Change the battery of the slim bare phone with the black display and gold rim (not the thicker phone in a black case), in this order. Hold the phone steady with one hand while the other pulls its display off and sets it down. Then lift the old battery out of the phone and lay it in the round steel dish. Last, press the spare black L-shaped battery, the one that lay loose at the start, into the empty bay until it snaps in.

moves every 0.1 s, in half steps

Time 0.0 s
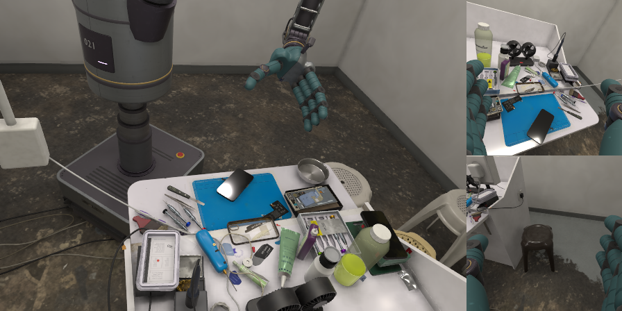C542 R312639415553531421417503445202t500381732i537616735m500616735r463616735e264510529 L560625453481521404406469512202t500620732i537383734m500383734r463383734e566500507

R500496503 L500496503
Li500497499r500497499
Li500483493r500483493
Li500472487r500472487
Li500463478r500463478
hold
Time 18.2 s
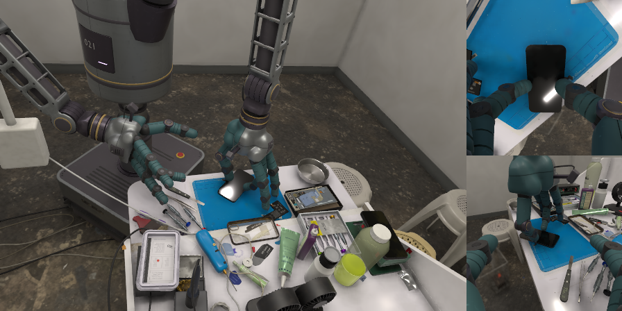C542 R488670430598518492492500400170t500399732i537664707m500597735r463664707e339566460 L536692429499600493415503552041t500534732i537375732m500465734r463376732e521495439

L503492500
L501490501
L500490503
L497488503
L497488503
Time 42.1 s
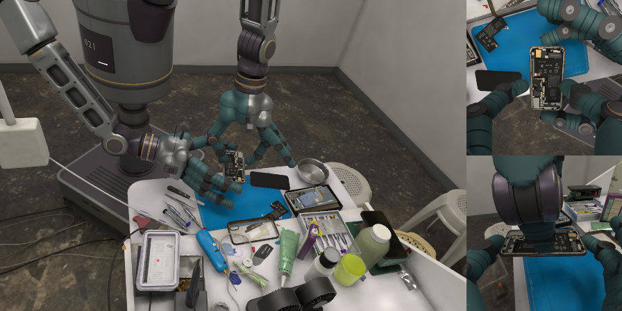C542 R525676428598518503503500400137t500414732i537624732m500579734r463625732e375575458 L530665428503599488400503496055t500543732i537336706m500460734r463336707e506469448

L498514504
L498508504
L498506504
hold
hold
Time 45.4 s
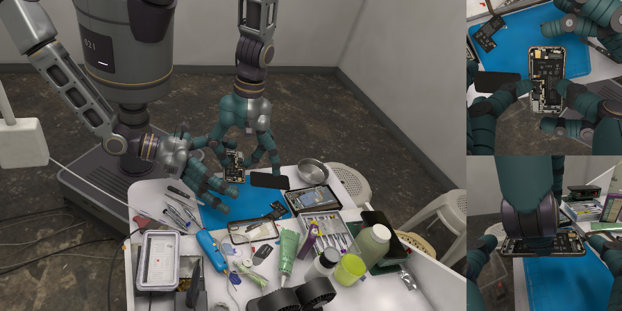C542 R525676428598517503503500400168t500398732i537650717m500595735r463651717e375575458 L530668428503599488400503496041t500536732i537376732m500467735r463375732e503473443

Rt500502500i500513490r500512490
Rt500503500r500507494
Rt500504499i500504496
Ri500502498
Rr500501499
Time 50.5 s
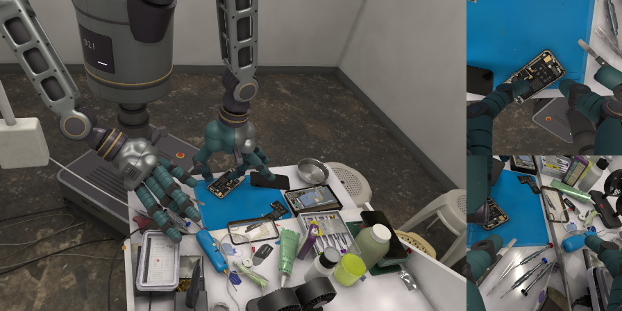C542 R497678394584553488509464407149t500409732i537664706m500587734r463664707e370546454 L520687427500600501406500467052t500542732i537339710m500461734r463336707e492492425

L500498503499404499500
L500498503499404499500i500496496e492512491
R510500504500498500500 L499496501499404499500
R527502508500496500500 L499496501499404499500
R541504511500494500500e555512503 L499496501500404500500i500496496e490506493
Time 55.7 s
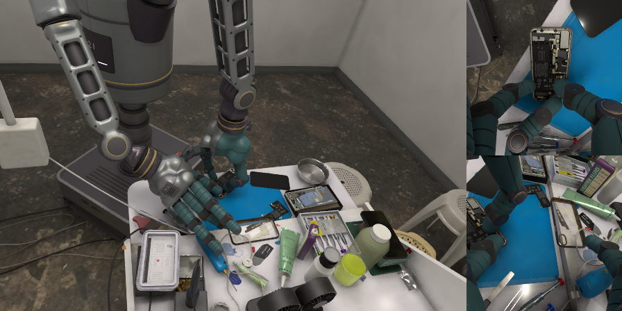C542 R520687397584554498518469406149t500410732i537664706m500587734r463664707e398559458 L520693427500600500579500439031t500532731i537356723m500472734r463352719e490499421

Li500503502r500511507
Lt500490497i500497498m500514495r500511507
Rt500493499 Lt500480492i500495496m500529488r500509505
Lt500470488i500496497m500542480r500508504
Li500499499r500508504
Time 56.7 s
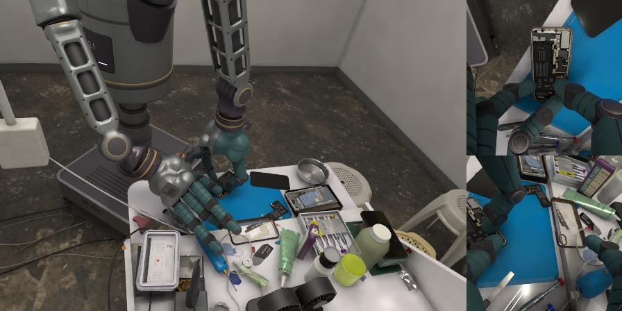C542 R520687397584554498518469406149t500410732i537664706m500587734r463664707e398559458 L520693427503600498579496439031t500532732i537364728m500473733r463375732e485500419

L494496508496500493500
L496494507497500494500e465514486
L496496507499500496500e485508493
Rt500493499 Li500494496e497504497
hold
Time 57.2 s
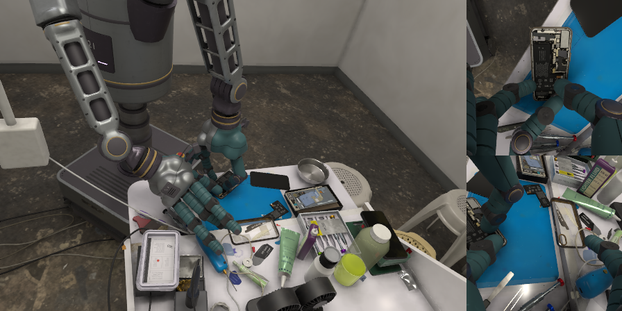C542 R520687397584554498518469407150t500409732i537664706m500587734r463664707e398559458 L520693428506600495579492439031t500532732i537364728m500473733r463376732e477502417

hold
hold
hold
Rt500494499
Li500495497
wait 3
Rt500494500
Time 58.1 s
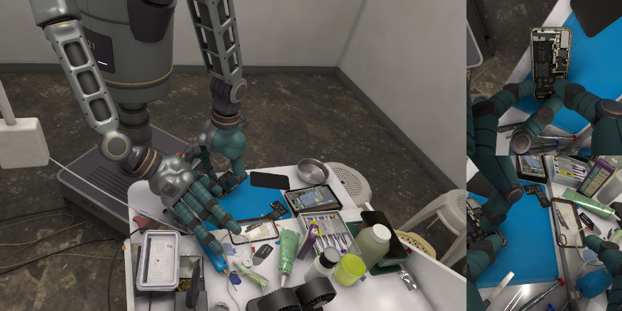C542 R520687397584554498517469406150t500409732i537664706m500587734r463664707e398559458 L520693428507600495579492439031t500532732i537358725m500473733r463376732e477502417

hold
hold
hold
hold
hold
hold
hold
hold
hold
hold
hold
hold
Rt500495500
hold
hold
hold
Rt500494500
hold
hold
hold
hold
hold
hold
hold
hold
hold
Rt500494499
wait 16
Rt500495500
hold
hold
hold
hold
hold
L496500507504500507500t500470487i500499499r500499500
L500500503507500510500t500478492i500493495m500529488r500488494
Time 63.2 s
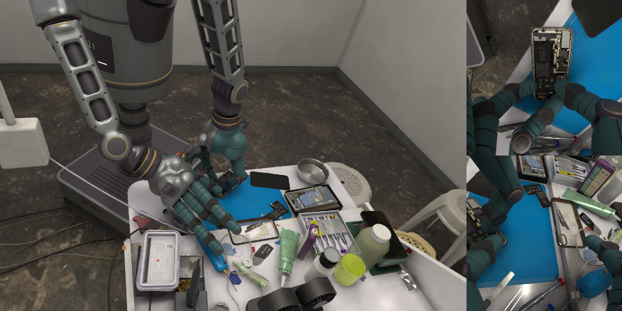C542 R520687397584554498518469406149t500410732i537664706m500587734r463664707e398559458 L520693428504600497579495439031t500533732i537359725m500474733r463375732e480501418

L503498503t500492497m500507497r500474485
R503516506487500498500 L501496504t500502500i500480484m500493501r500471482
Lt500503500i500484487m500492501r500479486
R501514504 L498496504t500504500m500491502r500484488
R501504504t500494499 L500490503m500496501r500489491
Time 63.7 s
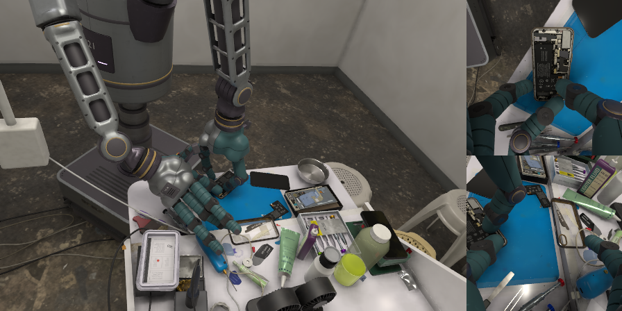C542 R520687397585553499518469407149t500410732i537664706m500587734r463664707e398560458 L520693428502600499579497439041t500536732i537348717m500466735r463340710e488499421

R500492506 L500482503i500493494r500493494
R497480506489502500500 L501474501500504500500
R490470507492504500500 L501470501500508500500
R472460505499508501500t500501500e466454491 L507476499501514501500t500499500
R453456509504510502500t500504500 L511484497501522501500
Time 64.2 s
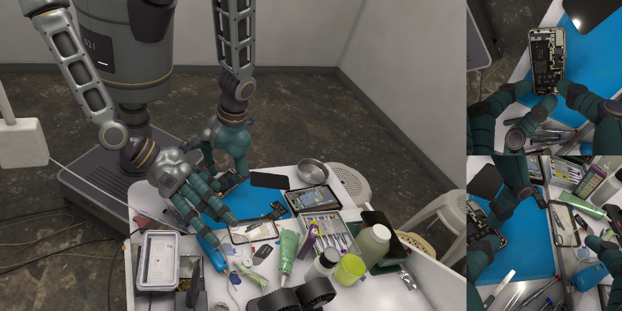C542 R516682398584554493514466407153t500406731i537664706m500587734r463664707e391552456 L521688427502600499574498433043t500537732i537346716m500466735r463336706e491493424

R436454511508514503500t500504501 L519492493503530500500i500495496
R425454514511516503500 L517498495504534502500
R416452514513516505500 L517500492504534502500i500494494
R416452514513516505500t500501500e434440500 L519498493501538501500i500494494
R419452514514516503500e435444504 L513496496500562500500i500494494
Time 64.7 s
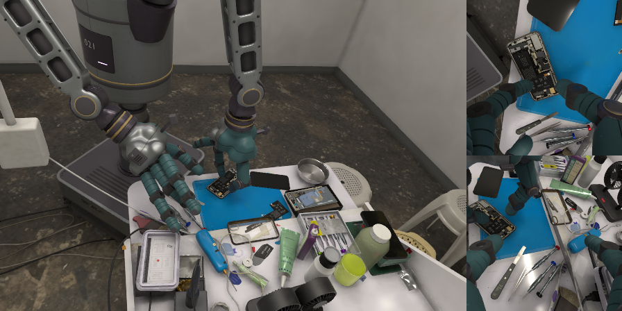C542 R497670400579559484499474403150t500409732i537664706m500587734r463664707e367537454 L526688425501600502548501412042t500536732i537344714m500466735r463336706e492494424

R420454515513516502500e436446508 L506496500499588501500i500496497
R418456515511516503500e435448513 L500496503500602503500
R418456515513518505500e430452517 L498496504500606503500i500494494
R416454513514518503500e426456521 L499496501500606503500i500494495
R420458515513518502500e456438520 L498496504500602503500
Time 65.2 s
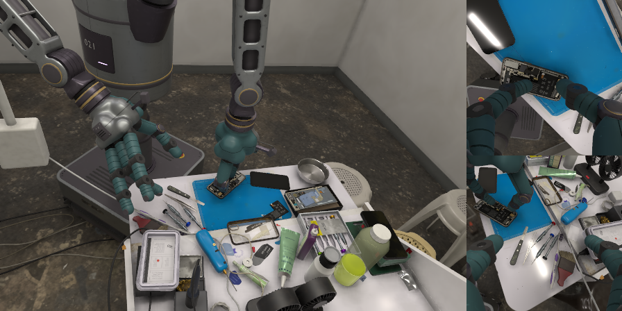C542 R475659403574564477483485403149t500410732i537664706m500587734r463664707e340528459 L526688425502600502456503410042t500536732i537337708m500466735r463336706e503491430

R449472513508512500500e500436511 L499496501500566503500
R484488510 L500498503500524503500
R505500511
hold
hold
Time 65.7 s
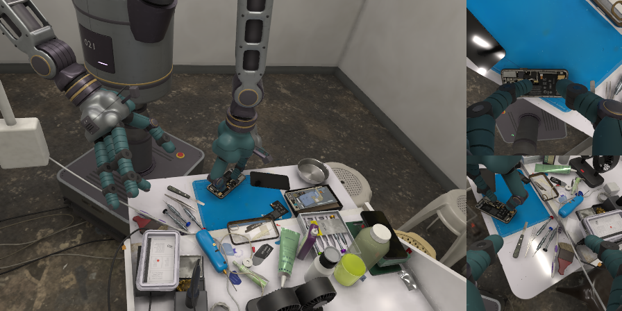C542 R471657403573564476480487403149t500410732i537664706m500587734r463664707e340520460 L526688425501600502439502421042t500536732i537336706m500466735r463336706e506491432

hold
R500496508
L500496503
hold
hold
hold
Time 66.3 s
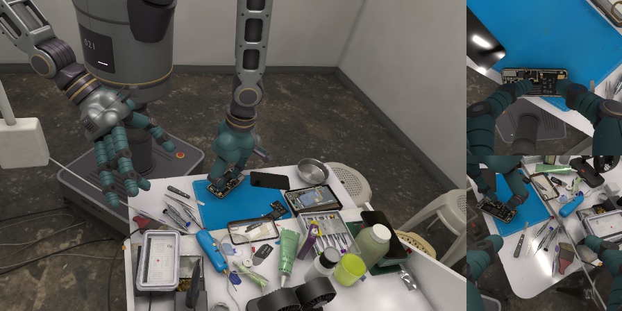C542 R470657404573564476480487403149t500410732i537664706m500587734r463664707e340519460 L526687425501600502439502421042t500536732i537336706m500466735r463336706e506491432

L497500503t500495500m500505500
L497502503t500489500m500511500
L500504503t500498499i500501501m500504499r500501501
L500504503t500492498i500504504m500512496r500507506
L500504503t500497500i500501500m500503500r500501500
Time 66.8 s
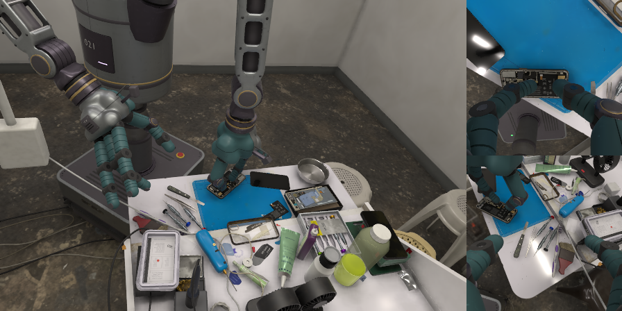C542 R470657404573564476480487403149t500410732i537664706m500587734r463664707e340519460 L526689425501600502439502421023t500529731i537338709m500477732r463339709e506492432

L499504501i500499499r500499499
L499504501t500498501m500500502
L499506501t500496499i500496497m500506498r500500501
L500506503t500489496i500502502m500517494r500509507
R500496506 L498508504t500499500i500498498m500502500r500501500
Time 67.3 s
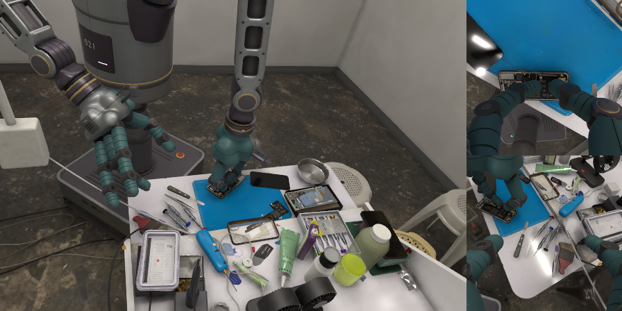C542 R470657404573564476480487403149t500410732i537664706m500587734r463664707e340519460 L526691425501600502439502421006t500521730i537339710m500487731r463342711e508494431

L498508504t500495499i500502501m500506499r500504503
L500508503t500504503i500497497m500491504r500494495
hold
L500500503t500505502
Lt500506502
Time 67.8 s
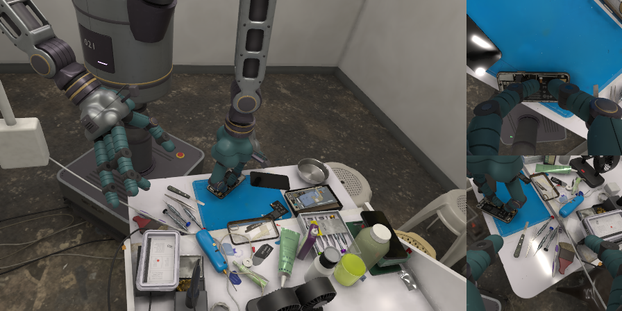C542 R470657404573564476480487403149t500410732i537664706m500587734r463664707e340519460 L526693425501600502439502421014t500521731i537337707m500479735r463337707e510495432

Lt500506502r500499499
Lt500508502m500497500
L497498500t500509502
L496494498t500510502
hold
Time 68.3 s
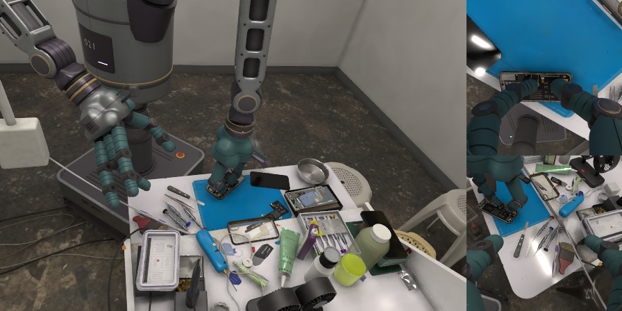C542 R470657404573564476480487403149t500410732i537664706m500587734r463664707e340519460 L526692424501600502439502421024t500528732i537336707m500476735r463336706e510495432

L494496500t500506502
L497500503t500503501
L498504504
Lt500501501
hold
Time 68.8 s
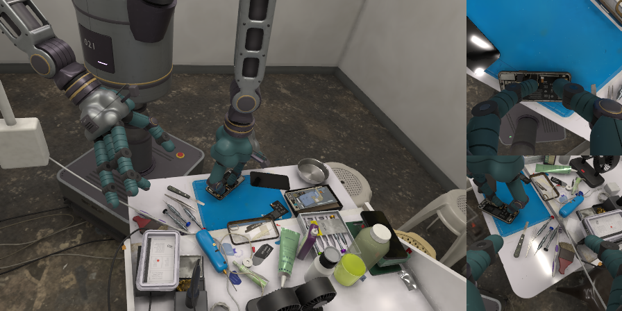C542 R470657404573564476480487403149t500410732i537664706m500587734r463664707e340519460 L526692424501600501439501421026t500530732i537336707m500476735r463336706e510495432

Lt500500501
Lt500499500
Lt500497500m500503500
L500502506t500494500m500505500
L498502504m500505500
